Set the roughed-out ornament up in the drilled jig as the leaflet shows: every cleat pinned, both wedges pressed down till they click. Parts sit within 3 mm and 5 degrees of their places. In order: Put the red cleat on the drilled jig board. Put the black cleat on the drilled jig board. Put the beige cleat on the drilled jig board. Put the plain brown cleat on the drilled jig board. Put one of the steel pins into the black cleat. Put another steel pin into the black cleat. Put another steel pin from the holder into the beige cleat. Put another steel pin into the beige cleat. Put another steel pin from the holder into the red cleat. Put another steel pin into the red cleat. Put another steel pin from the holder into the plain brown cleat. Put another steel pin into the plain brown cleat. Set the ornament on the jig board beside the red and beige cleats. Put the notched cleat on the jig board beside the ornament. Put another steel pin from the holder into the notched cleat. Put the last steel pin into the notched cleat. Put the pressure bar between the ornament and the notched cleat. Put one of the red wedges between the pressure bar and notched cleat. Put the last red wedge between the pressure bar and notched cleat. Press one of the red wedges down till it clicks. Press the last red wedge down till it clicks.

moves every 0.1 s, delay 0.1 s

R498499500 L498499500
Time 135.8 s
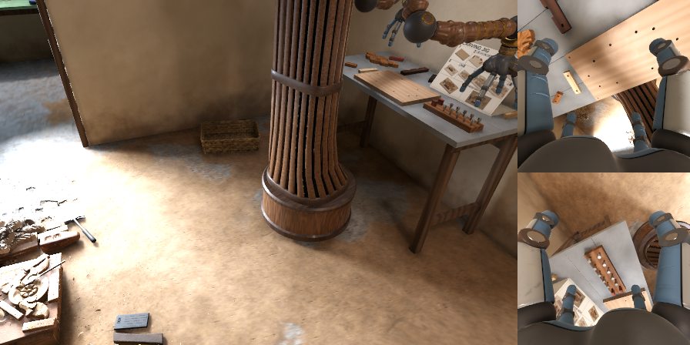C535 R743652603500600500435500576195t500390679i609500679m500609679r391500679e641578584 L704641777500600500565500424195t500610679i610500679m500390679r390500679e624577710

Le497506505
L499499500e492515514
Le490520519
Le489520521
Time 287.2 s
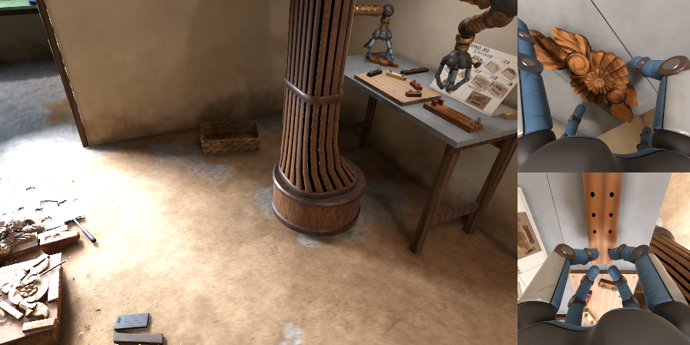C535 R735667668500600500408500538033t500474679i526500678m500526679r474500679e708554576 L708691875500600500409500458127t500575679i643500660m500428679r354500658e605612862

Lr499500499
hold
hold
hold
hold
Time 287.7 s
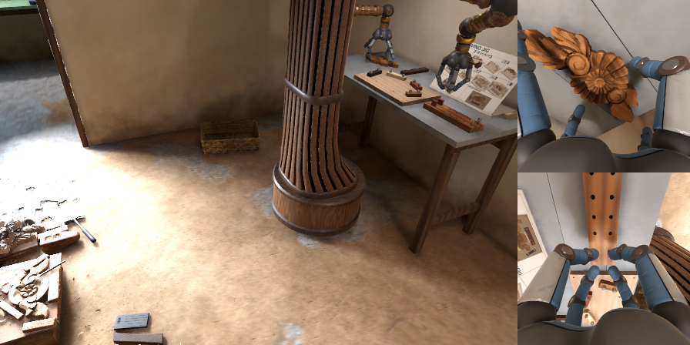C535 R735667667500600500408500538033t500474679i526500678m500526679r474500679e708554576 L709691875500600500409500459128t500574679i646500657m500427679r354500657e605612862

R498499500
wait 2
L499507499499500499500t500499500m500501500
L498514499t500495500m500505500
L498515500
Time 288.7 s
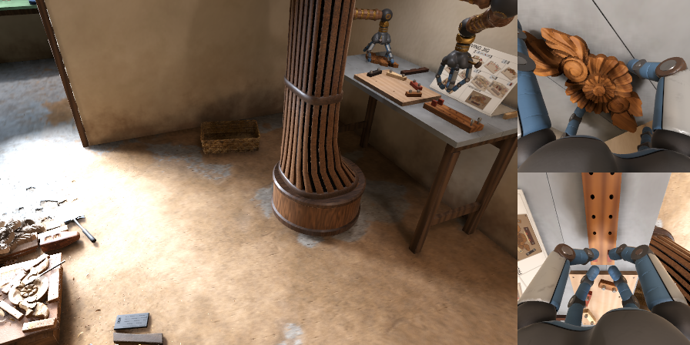C535 R735667668500600500408500538033t500474679i526500678m500526679r474500679e708554576 L709698874500600499409500459116t500568679i646500657m500432679r354500657e605615859

Lt500496499i499500501m500506499r501500501
Lt500487497i495500504m500520496r506500505
Lt500478495i493500506m500533493r507500506
Lt500475494i492500506m500537491r508500506
Lt500474494i492500506m500537490r508500506
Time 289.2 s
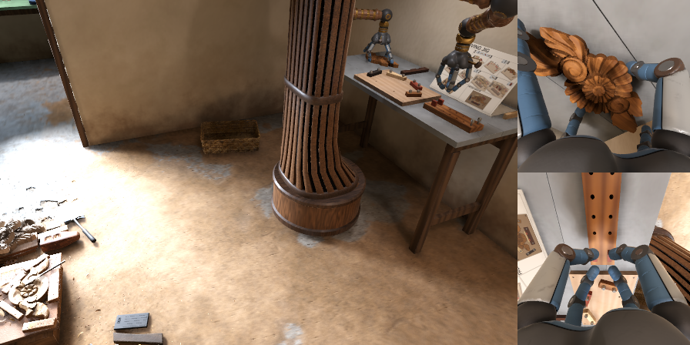C535 R735667668500600500408500538033t500474679i526500678m500526679r474500679e708554576 L708698875500600500409500459110t500564679i642500661m500435678r358500661e605615859

Li492500506m500537490r508500506
Li492500505r508500505
Li492500505r508500505
Li492500505r508500505
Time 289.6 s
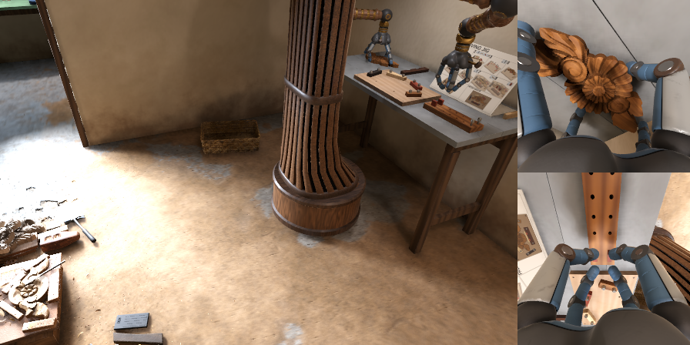C535 R735667668500600500408500538033t500474679i526500678m500526679r474500679e708554576 L709698874500600499409500459109t500563679i635500666m499435678r367500668e605615859

Li492499505m502537490r508500505
Li492499505r509500505
Li492499505r509500504
hold
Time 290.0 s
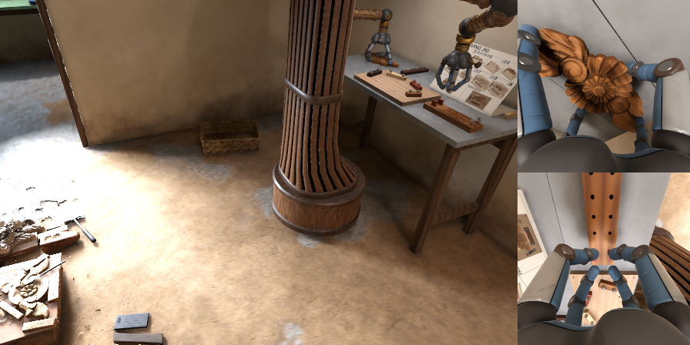C535 R735667668500600500408500538033t500474679i526500678m500526679r474500679e708554576 L709698874500600499409500459109t500563679i630501669m499435678r377500673e605615859

Li492499505m503537490r505500503
L498498499
L493492497501503500500
L485487494501508500500
L473485489500516500500e474494507
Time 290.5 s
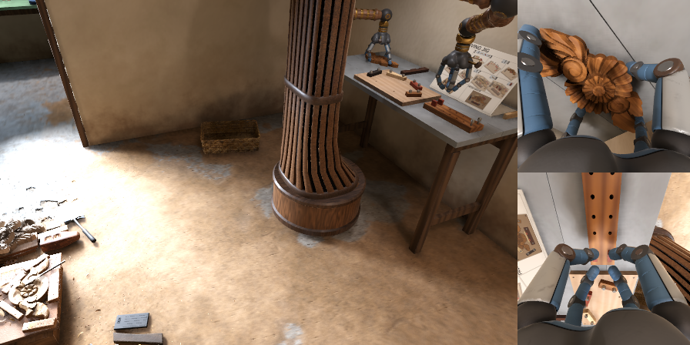C535 R735667668500600500408500538033t500474679i526500678m500526679r474500679e708554576 L707697874500600500408500460109t500563679i630501669m499435679r380501675e604615860

L461485485500523500500e464492508
L455487483499526500500e458492506
L453490481499528500500e458491504
L454491480499528501500e460487505
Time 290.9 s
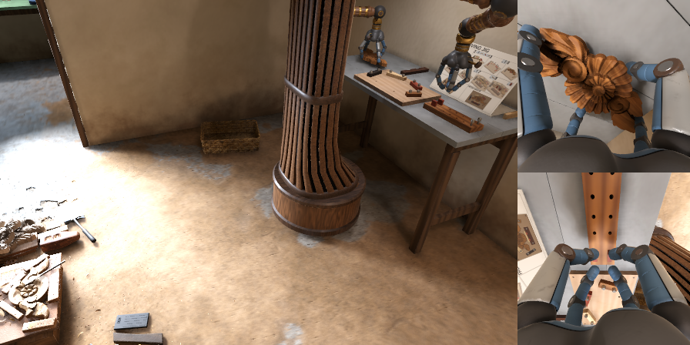C535 R735667668500600500408500538033t500474679i526500678m500526679r474500679e708554576 L692691868501600501400501491109t500563679i630501670m499435679r380501675e587613862

L457491478499528501500
L464491476499528501500
L472491473499528501500
L483491468499529502500
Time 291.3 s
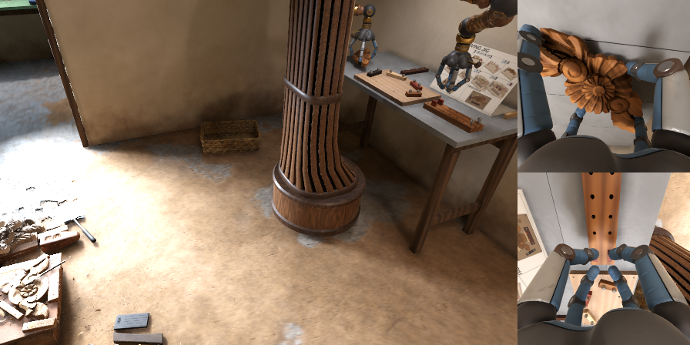C535 R735667668500600500408500538033t500474679i526500678m500526679r474500679e708554576 L674688859501600501406501535109t500563679i630501670m499435679r380501676e569607864

L492490464499529502500
L502490460499528501500
L510491457499528501500
L515491455499528501500
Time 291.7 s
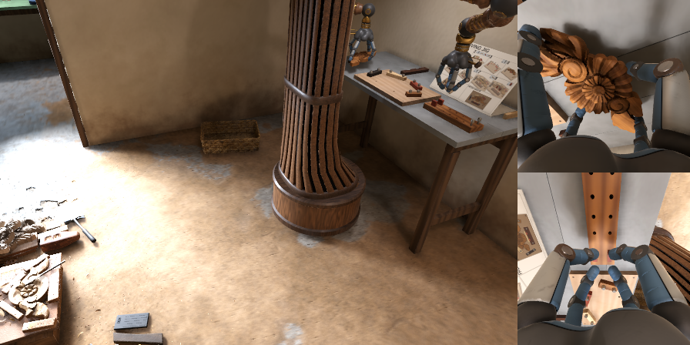C535 R735667668500600500408500538033t500474679i526500678m500526679r474500679e708554576 L670684843500600501430500572109t500563679i630501670m499435679r380501676e569600868

L518491453499528500500
L519491453499528500500
L518490454499527500500
L518490454499527500500
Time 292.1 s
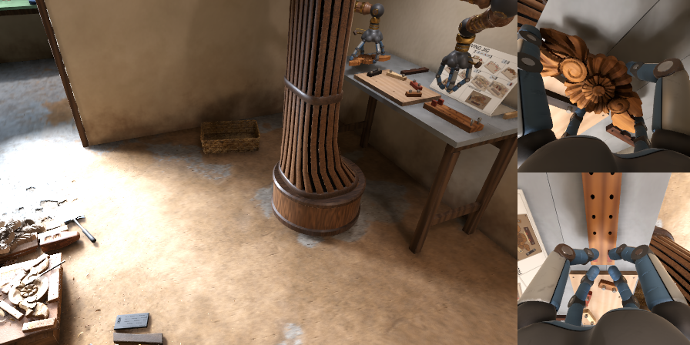C535 R735667668500600500408500538033t500474679i526500678m500526679r474500679e708554576 L678681822500600501468499595109t500563679i630501670m499435679r380501676e587598872

L518491454499528500500
L518491453499528500500
L518491453499528500500
L518491454499528500500
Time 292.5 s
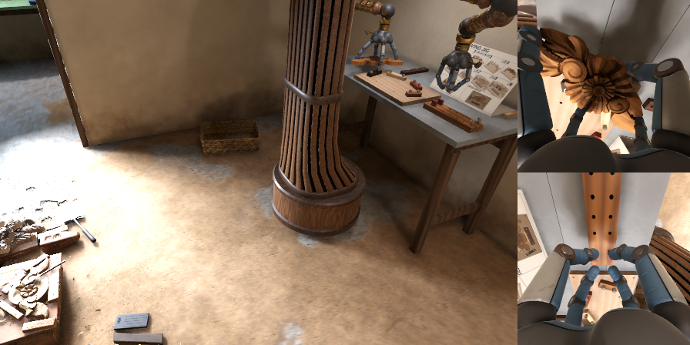C535 R735667668500600500408500538033t500474679i526500678m500526679r474500679e708554576 L686677802499600500511500599109t500563679i630501670m499435679r380501676e611596872

L518490455499527499500
L518490454499527499500m504537490r503499501
L518491454500528500500
L518491454500528500500
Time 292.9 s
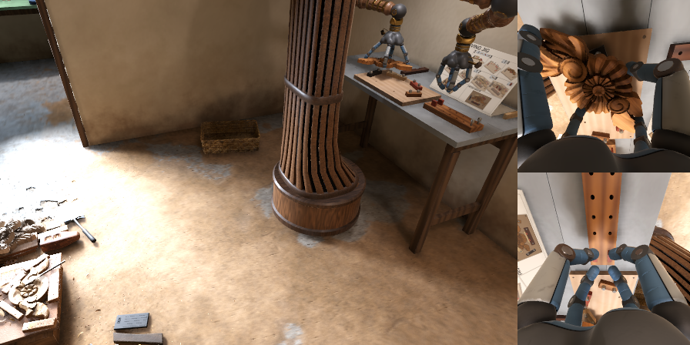C535 R735667667500600500408500538033t500474679i526500678m500526679r474500679e708554576 L695674781499600500552500585109t500563679i630501670m500435679r381501676e635593866

L517492455499527500500
L517496457499526499500
L515502460499524499500
L511513470499518500500
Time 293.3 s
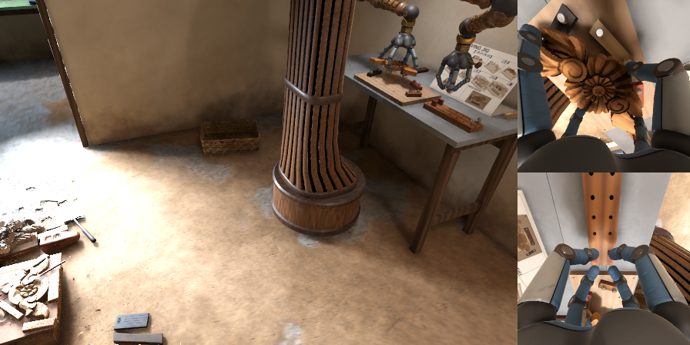C535 R735667667500600500408500538033t500474679i526500678m500526679r474500679e708554576 L703671760499600501583500555109t500563679i630502670m500435679r381501676e658589853

L507523481499512500500
L502524492499506499500
L499519499
L498510503
